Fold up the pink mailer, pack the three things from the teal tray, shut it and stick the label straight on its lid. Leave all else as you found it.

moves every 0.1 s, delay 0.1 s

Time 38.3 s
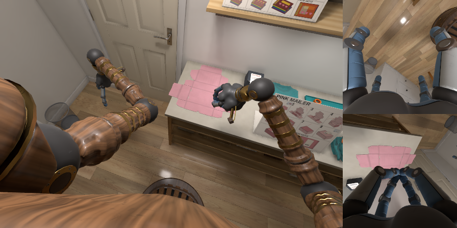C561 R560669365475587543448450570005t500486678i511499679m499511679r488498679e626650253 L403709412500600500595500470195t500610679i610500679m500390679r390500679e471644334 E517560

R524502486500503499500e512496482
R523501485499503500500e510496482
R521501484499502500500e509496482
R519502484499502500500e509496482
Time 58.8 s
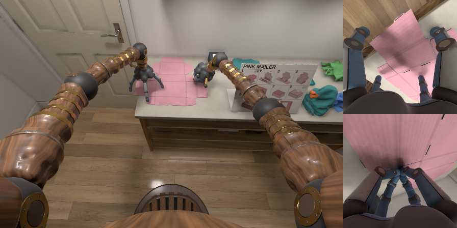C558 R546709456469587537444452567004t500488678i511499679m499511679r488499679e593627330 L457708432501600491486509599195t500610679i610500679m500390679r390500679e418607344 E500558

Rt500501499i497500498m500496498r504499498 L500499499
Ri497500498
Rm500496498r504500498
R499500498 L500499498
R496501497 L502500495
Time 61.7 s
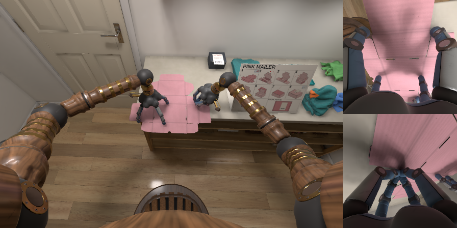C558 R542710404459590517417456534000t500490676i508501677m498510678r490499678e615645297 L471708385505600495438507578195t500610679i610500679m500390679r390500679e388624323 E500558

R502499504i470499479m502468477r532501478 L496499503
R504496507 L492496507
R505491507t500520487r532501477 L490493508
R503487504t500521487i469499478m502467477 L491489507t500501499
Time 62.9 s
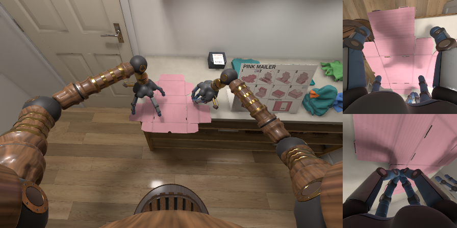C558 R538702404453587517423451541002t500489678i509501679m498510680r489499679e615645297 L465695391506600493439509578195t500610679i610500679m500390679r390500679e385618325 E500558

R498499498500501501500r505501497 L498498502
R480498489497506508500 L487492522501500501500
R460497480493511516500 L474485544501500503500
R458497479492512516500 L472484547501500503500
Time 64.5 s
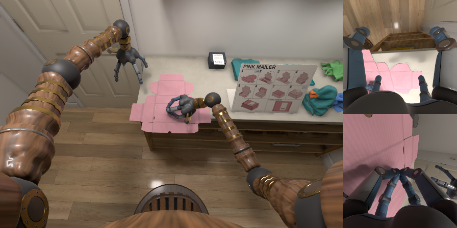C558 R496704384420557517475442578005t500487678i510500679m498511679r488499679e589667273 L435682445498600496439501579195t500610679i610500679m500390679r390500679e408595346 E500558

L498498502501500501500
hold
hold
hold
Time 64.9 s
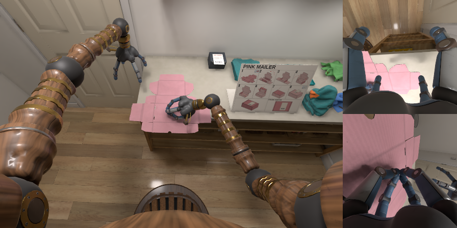C558 R496705383420557517475442577005t500487678i510500679m498511679r488499679e588668272 L434681446497600497439500579195t500610679i610500679m500390679r390500679e411594348 E500558

R501500499
hold
L500499497
hold
hold
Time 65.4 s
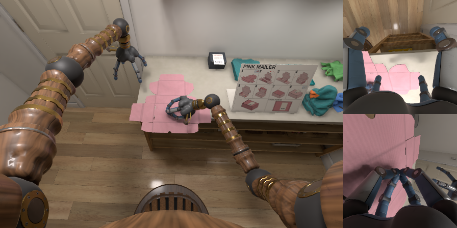C558 R496705383420557517475442577005t500487678i510500679m498511679r488499679e588668272 L434681446497600497439500579195t500610679i610500679m500390679r390500679e410594347 E500558

hold
Ri496499498
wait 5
Rr505501498
hold
hold
R500507498r505501497
R499515498
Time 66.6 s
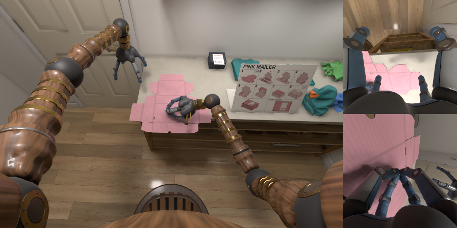C558 R496705383420557517475442577005t500487678i510500679m498511679r488499679e588668272 L433681446497600497439500579195t500610679i610500679m500390679r390500679e410594347 E500558

R499515498
R500511499
R500510499t500509495i485499491m500483490r514499491
Rt500516491i473499482m500470481r525498483
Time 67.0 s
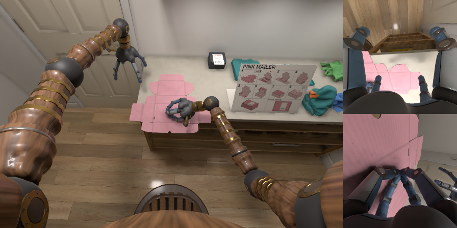C558 R496709384420557518476441577004t500490677i511501679m500513680r490502678e587669272 L433681447497600497439500579195t500610679i610500679m500390679r390500679e410594348 E500558

Rt500519488i468498477m500465475r530497478
Rm499465475
hold
hold
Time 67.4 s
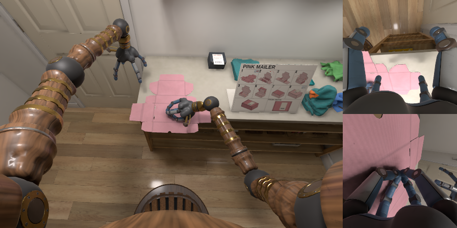C558 R496709384420557518475441577001t500492676i509502678m501513680r492503677e587668272 L433682447497600497439500579195t500610679i610500679m500390679r390500679e411594348 E500558

Rt500518489m499464476
Rr529497479 L500498500
Ri468498477m499464475r530497478
Rt500518488
Rm499463474
hold
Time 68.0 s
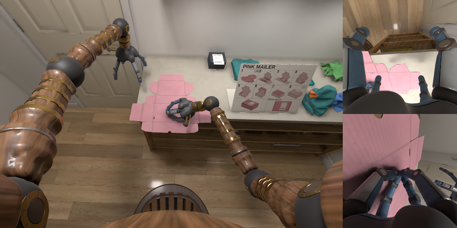C558 R496709384420557518475441577000t500493676i509502678m501513680r492503678e587668273 L433681447497600497439500579195t500610679i610500679m500390679r390500679e411594349 E500558

R499507499501499500500
R499506499505499500500e499502497
R498505498509500500500e494505488
R498504497511500500500e487507482
R499503497513500500500
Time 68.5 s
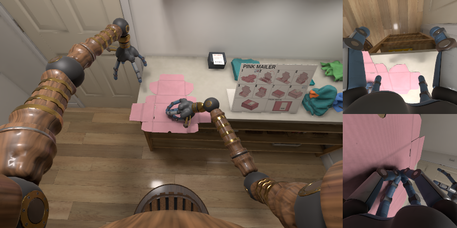C558 R496709383420556522474436573000t500493676i509502678m500512680r491503678e585670269 L433681447497600497439500579195t500610679i610500679m500390679r390500679e411594348 E500558

R499503496514500500500
R499504496513500500500m500464474e454511474
R500505496510499500500e439508478
R500506497507499500500e434503486
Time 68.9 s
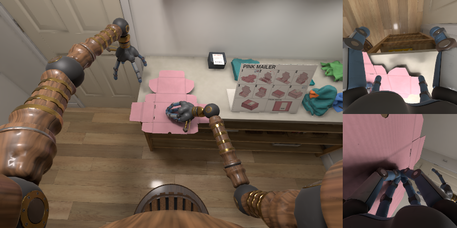C558 R496708382421552532474424560000t500493677i509502678m500512680r491502678e571674258 L433681447497600497439500579195t500610679i610500679m500390679r390500679e411594348 E500558

R499504499506500501500t500518488e436498493
R498502500506500501500t500516489i470498479m500466476r529498479e447495498
R498502500506499501500t500511493i478498486m501474483r521498486e469496499
R499502500506499501500t500505496i487499492m501483490r512499493
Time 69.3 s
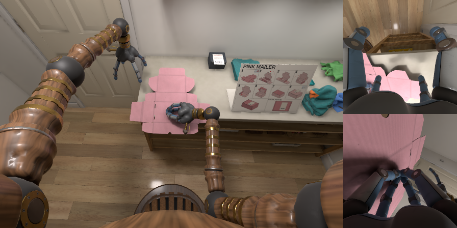C558 R496708382421550536474420554000t500493677i509502679m500512680r491502678e543674253 L434681447497600497439500579195t500610679i610500679m500390679r390500679e412594349 E500558

R500503499506499501500t500498500i496499498m501493496r503499498
R500502498509499501500i496500498m502493496r503500498e485497495
R500502496514499500500r503500498
R499502495518500500500t500506495i485500490m501481488r514500491
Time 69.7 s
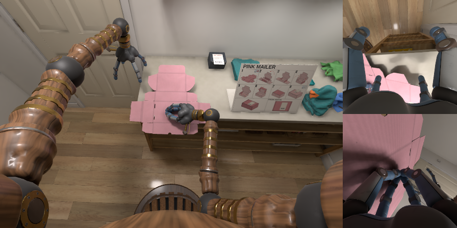C558 R496707382421547539473416547003t500491677i511502679m500514681r490503679e536673251 L433681447497600497439500579195t500610679i610500679m500390679r390500679e411594348 E500558

R499502495519500501500t500513490i474500481m501469479r525500482e479495487
R500502495518499501500t500517487i470500476m501465474r529500477e488497489
R500502496517499500500t500511492i478499484m501473482r521500485e496498490
R500501496516500501500t500516489i471499478m500466475r528499479e497498491
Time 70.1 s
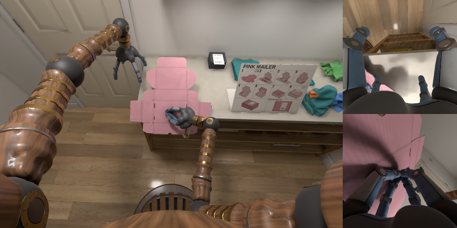C558 R496707380421536550472407524001t500492675i509502678m501513680r491503677e526670244 L434681447497600497439500579195t500610679i610500679m500390679r390500679e411594348 E500558

R501501497515500501500i470499478e497499494
R501501497514499501500t500517489m500466475r529499479 L505504497
R501501498512499501500i469499478m500465475r529498479 L511511496
R501501499509499501500 L518518495
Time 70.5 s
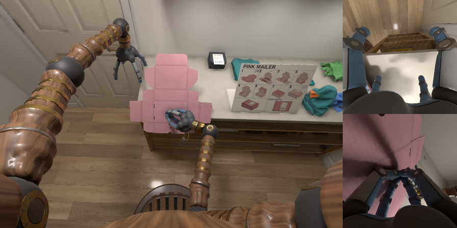C558 R496706378422525557472404504000t500492675i509502678m501512679r491503677e523669240 L434682447497600497438500579195t500610679i610500679m500390679r390500679e412594348 E500558

Rt500518489r530498479 L523523493
L526526492e520510501
Ri468498477 L527526492
Rt500518488m499464475r531497478 L527521491
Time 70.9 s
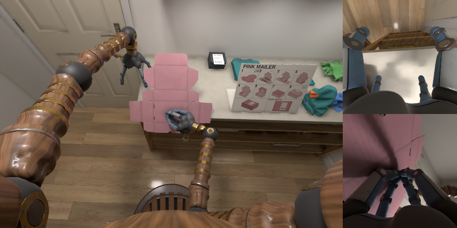C558 R496706378421521558472404497000t500493676i509502678m501512680r491503678e522669239 L443692444497600497438500579195t500610679i610500679m500390679r390500679e417599348 E500558

L527516490
L527510489
R500500501 L527507489
L527505488
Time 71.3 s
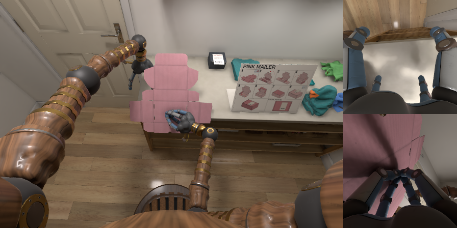C558 R496706378421521558472404497000t500493676i509502679m500512680r491502678e522669239 L455700441496600497438500579195t500610679i610500679m500390679r390500679e422603348 E500558

Rt500516490i471499480m500468478r527498481 L526504488
Rt500510494i480499487m500476485r519499488 L524503490
Rt500504497i489499493m501485491r510499494 L520502491
Rt500499500i496500498m500493496r503499498 L513502493e508499502
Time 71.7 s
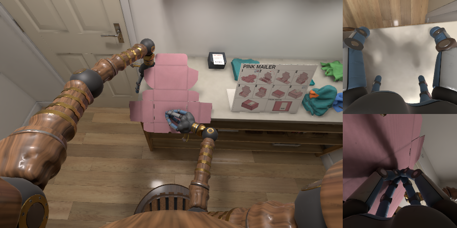C558 R496706378421521558472404497000t500492677i510502679m501512681r491502678e522669239 L466702436496600497439500579195t500610679i610500679m500390679r390500679e424606347 E500558

R501500501501500500500t500498500r503500498
hold
Rt500506496i484500490m500481488r514500491
R501501502t500514490i474500481m500470479r525500482
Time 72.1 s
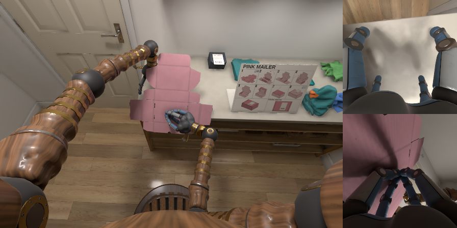C558 R495706378421521558472404497004t500491677i511502680m501514681r489503679e522669239 L469703435496600497439500579195t500610679i610500679m500390679r390500679e425606347 E500558

Rt500515489i472500479m500469477r527500480
Rt500508494i482500487m499478485r517499488e513505501
Rt500515490i473500480m499469478r526499481e520507499
Rt500517489i470499478m499466476r529499479e521507500
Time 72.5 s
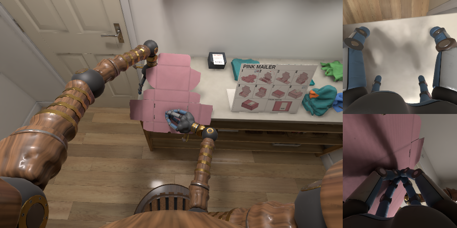C558 R495706378422521558472404497001t500492675i510502678m501512680r491503677e523669238 L469703435497600497439500579195t500610679i610500679m500390679r390500679e425606347 E500558

Ri469499478r529498479e520506500
Rt500517489m499465476e520506501
R501500501r530498479e520505501
Rt500517489m499465475e519505502
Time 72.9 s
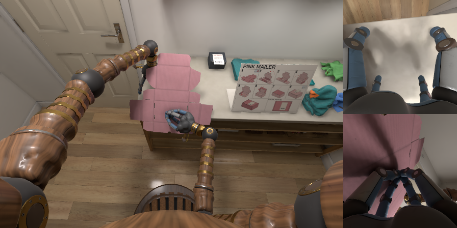C558 R495706378422521558472404497000t500493676i509502678m501512680r491503677e530671236 L469703435497600497439500579195t500610679i610500679m500390679r390500679e425606347 E500558

Rt500518489i468499477e519505503
R501500502497499500500e520505504 L501499499
R501500504492499500500i468498477m499464475r531498478e519505508
R501500505489499501500
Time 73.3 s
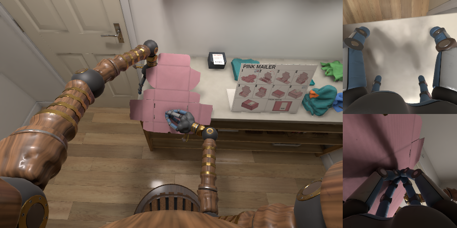C558 R495707378421522558472404499000t500493676i509502679m501512680r491503678e536672235 L469703435497600497439500579195t500610679i610500679m500390679r390500679e425606347 E500558

R501500506486500501500t500518488
R501501506484500500500m499464474r531497477
R501502506483500500500i467498476
R501503507481500500500
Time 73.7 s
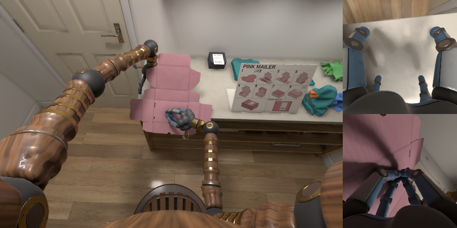C558 R496706379421533552473406519000t500493676i510502679m501512681r492503678e541674239 L469702435497600497438500579195t500610679i610500679m500390679r390500679e425605347 E500558

R501504507480500501500
R500506507480500501500
R500506506480500501500
R501507505480500501500
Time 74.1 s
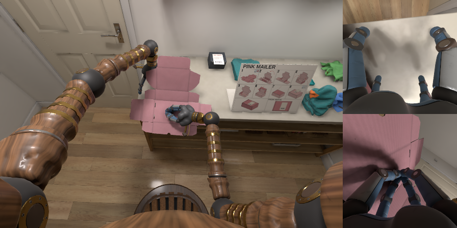C558 R496707382421545541474414545000t500494676i510502679m501513681r492504678e552675248 L469703435497600497439500579195t500610679i610500679m500390679r390500679e425605347 E500558

R501507505481500500500
R500507504482500500500
R500508503484500501500
R500507502486500501500
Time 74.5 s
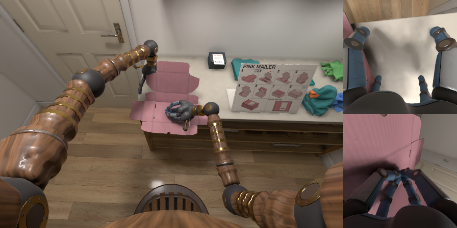C558 R496709383420554527474430567000t500494676i510502679m501513681r491504678e565674261 L469703435497600497438500579195t500610679i610500679m500391679r390500679e425605347 E500558

R500507501488500500500 L500498498
R500506499492505498500 L499496495
R499506498496510496500 L499493491501500500500m501498499
R498506497497515496500 L498492488502500500500
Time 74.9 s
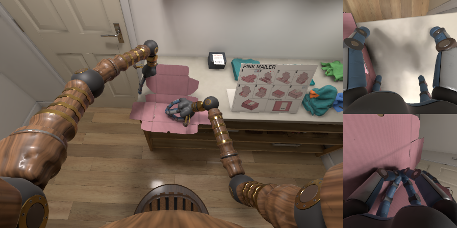C558 R495709384421558519476442578000t500494676i510503679m502513681r492505678e570672267 L469702434496600497438500579195t500610679i610500679m499391679r390500679e424606346 E500558

R498506496497519495500 L499492487502500500500
R498506496498521496500 L499493487502499500500
R498506497498522498500 L499493487502499499500m502496499
R498506497499523499500e463500466 L498494487502499499500m503495498
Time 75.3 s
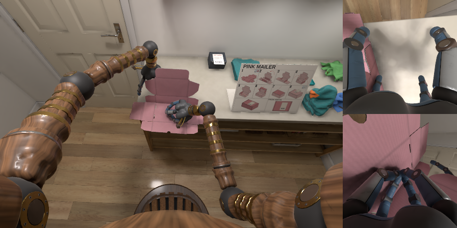C558 R496709384432563537494445583000t500494676i510503679m502513681r492505678e559675255 L469699430496600501437496578195t500610679i610500679m499393680r390500679e414607344 E500558

R498506497499523499500e461497467 L498495487502498500500
R499506497499522500500e465495472 L498497486501498500500m504493497
R499506497499520500500 L498498486499498499500m504492497
R499506498499518500500 L499500486499498499500m505491497
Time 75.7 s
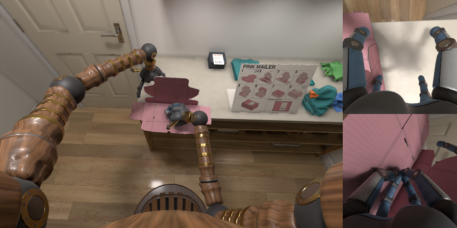C558 R496710384448564557521445581000t500494676i510503679m502513681r492505678e542674240 L468697425496600505434493575195t500610679i610500679m498394680r390500679e406609341 E500558

R500506498499515500500 L499501486499498500500m505490496
R500506499500509500500 L499502486m505489496
R501506499 L499503487499499500500m505489496
L500505487499498500500m505490496
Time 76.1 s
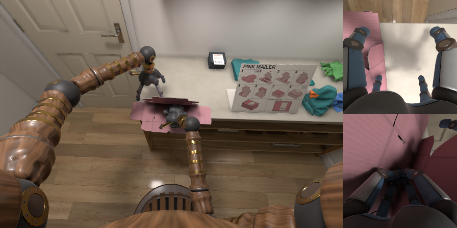C558 R496710384461564566538445575000t500494676i510503679m502513681r492505678e533672233 L467698420496600505431494572195t500610679i610500679m499392679r390500679e402611339 E500558

L500506487m505491496e496503497
L500508486499499501500e496503497
L500509486m508487495
L501509488500501502500m510485494
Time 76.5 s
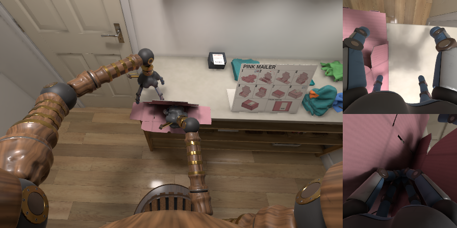C558 R496710384461563567538445574000t500494676i510503679m502513681r492505678e533671233 L466698416497600504427495569195t500610679i610500679m496395680r390500679e399612337 E500558

R501506500498500499500 Lm510483493
Lm511481493
Lm512480492
L503506495m513479491
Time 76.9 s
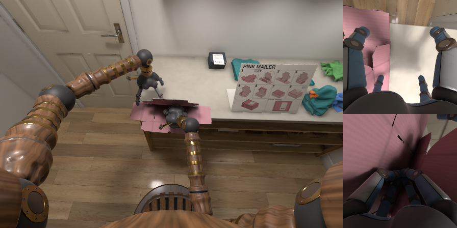C558 R496710384462563567539445574000t500494676i510503679m502513681r492505678e532671233 L466699414499600503426497567193t500610679i610500679m494397681r390500679e398613336 E500558

L504503501501505504500m513478490
L506500509501507503500m514477490
L506497514501507503500m515477490
L505495517501506503500m512480491
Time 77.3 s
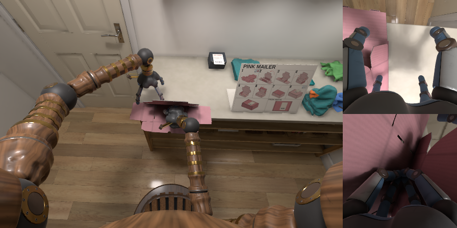C558 R496709384462563567539445574000t500494676i510503679m502513681r492505678e532671232 L466699417498600503428497569195t500610679i610500679m499391679r390500679e400612337 E500558

L503496521501505502500m508487493
L502499526m503496497
L498499530m499503501
L492497533m498507504
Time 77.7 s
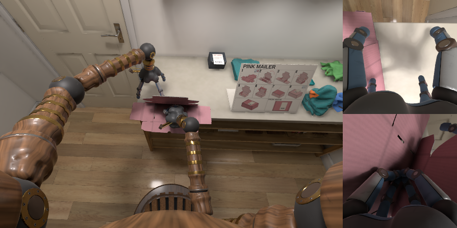C558 R495709384462564567538445574000t500494676i510503679m502513681r492505678e533671233 L467697426497600503431496573195t500610679i610500679m510373671r390500679e408609342 E500558

L480492530m497509504e515485510
R501505500 L468487524m494511505e501485506
R501501500 L457482518m493510505e488488501
R501495500 L452481512m494507503e481489498
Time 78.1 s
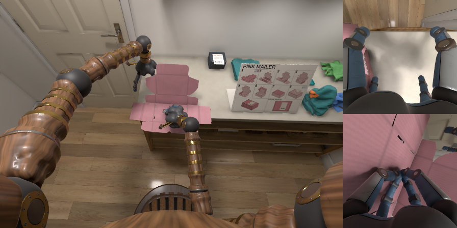C558 R495709384461564566538445575000t500494676i510503679m502513681r492505678e532671233 L459695439496600503432495573195t500610679i610500679m506383675r390500679e413603346 E500558

R501490500499499500500 L451479510m497504502e480489497
R501486500499497499500 L452479507e480489497
R501489501498491497500e517505520 L463484492501499500500e471496490
R500495503497485495500e534507533 L476489476502499500500e461503482
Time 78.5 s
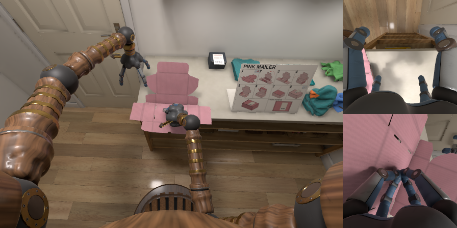C558 R496706383461565565536446576000t500493677i510502679m501512681r492503678e535672234 L438686443497600504432495573195t500610679i610500679m500390679r390500679e403598344 E500558

R502498505497482494500e552509543 L483493468502499500500
R503500504496481495500 L489496463501499499500
R503500504496480496500 L495499459501499499500
R502499505497479496500t500515490i471498480m499467477r527497481e554495551 L496500455501498499500
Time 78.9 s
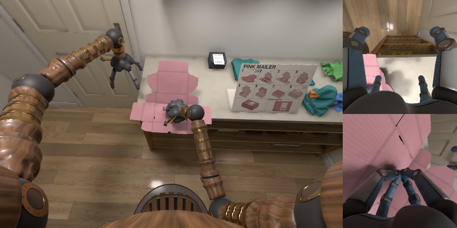C558 R495705385452572551512448585000t500493677i510502679m501512681r492503678e552675249 L429683431497600507431493572195t500610679i610500679m500390679r390500679e384601333 E500558

R502498506497476497500t500509494i480499487m500476485r518498488e545490553 L496499449501498499500e466512467
R499497507497473497500t500503498i489499494m500486492r509498495e542484559 L495499442501498499500e466512462
R501498508497472498500t500499500i495500497m500492495r502499498 L494499439501498499500e467514458
R502499507497471500500i495501497r503499498 L495500437501498498500e470515456
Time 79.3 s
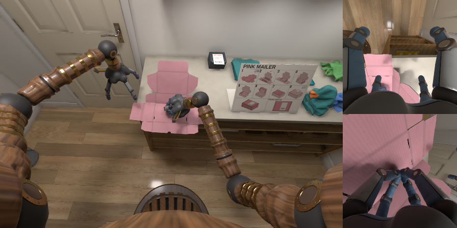C558 R495705387443577529478452585002t500491677i510501679m501513681r491503678e571672271 L426683409498599511429491569195t500610679i610500679m500390679r390500679e367607317 E500558

R502498507498471502500t500500499i495501497m500492495 L497502437501498498500
R502498508498471503500r504499498 L500503437501498498500
R502499507498473503500i495500497 L508509439502498498500
R502499506499478504500m500493496 L518515443504497498500
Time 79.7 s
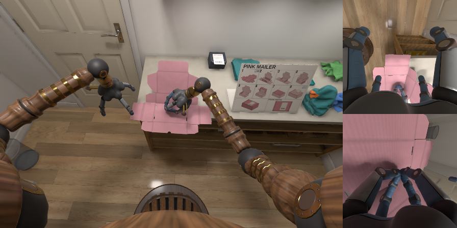C558 R495705389436577499444455570004t500489677i511501680m501513680r490502679e584660295 L424683382500599515426490567195t500610679i610500679m500390679r390500679e354614295 E500558

R502499503499487503500 L528521448504497498500
L535525453505497498500
R501499499 L539527456506497497500
L539527458506497497500
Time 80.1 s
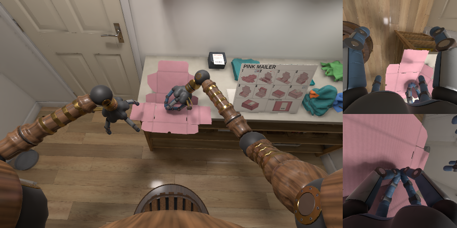C558 R495705391435575484432453557005t500489677i512500680m501513680r490502679e585653307 L435692360502597523423487562195t500610679i610500679m500390679r390500679e353626278 E500558

L538527458506497497500
L538528458506497497500
L538528458506497497500
L538527459506497496500e517523478
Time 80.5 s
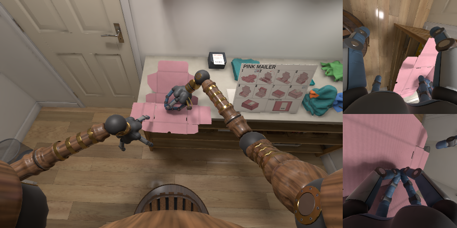C558 R495705391435575484432453557005t500489677i512500680m501513680r490502679e584653307 L452704342505594533419485557195t500610679i610500679m500390679r390500679e358637266 E500558

L534524463505497497500e516520481
L528520469504498498500e514515487
Ri495500497 L521515477503499498500e509509495
L514511484502499498500e501499512
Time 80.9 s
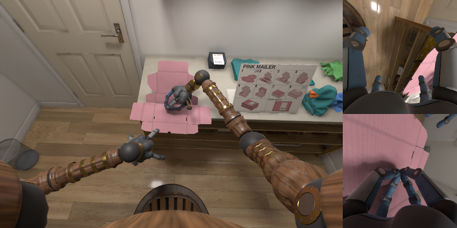C558 R495705391435575484433453557005t500489677i512500680m501513680r490502679e584653307 L466715327508591541416484552195t500610679i610500679m500390679r390500679e365646258 E500558

L507505492e498495517
hold
hold
Rm499494496r503499497
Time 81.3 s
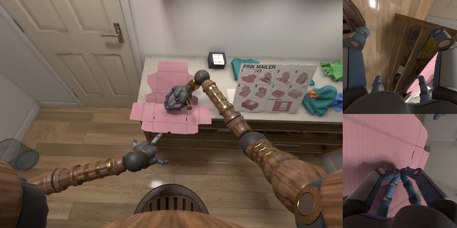C558 R495705391435575484433453557004t500489677i512500679m501513680r490502679e584653307 L470718323509590543415484551195t500610679i610500679m500390679r390500679e365645262 E500558

hold
Rr503499498 L501500499
L501501499
Ri496500497 L502501498
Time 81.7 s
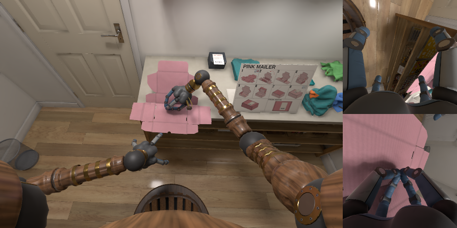C558 R495705391435575484433453557004t500489677i512500679m501513679r489501678e584653307 L470718323509590543415484551195t500610679i610500679m500390679r390500679e365645262 E500558

Rm500494497
L501500499
hold
hold
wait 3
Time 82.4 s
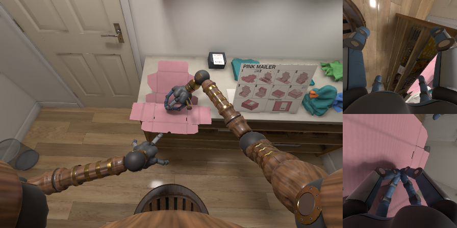C558 R495705391435575484433453557004t500489677i512500679m501512679r489501678e584653307 L470718322509590543415484551195t500610679i610500679m500390679r390500679e365646262 E500558

R501503499i495500498 L503511500e501497516
R501508498501501501500 L506522501e503495529
R501510498 L508529502e506495534
R502509498500502500500 L508530503e508496534
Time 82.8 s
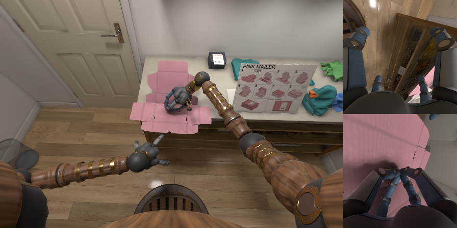C558 R495707391434574485433452557004t500489677i512500679m501513679r489501678e584654306 L472725323509590543415484551195t500610679i610500679m500390679r390500679e366644268 E500558

R502508498 L507525509500501500500e509499525
R501509498500501500500t500504498i490500494m499488494r509499495 L506517515500502500500
R501509498t500511494i478499486m499476485r520498487 L504507521500502500500
Rt500518489i467499476m499465475r530497478 L502497523500502500500
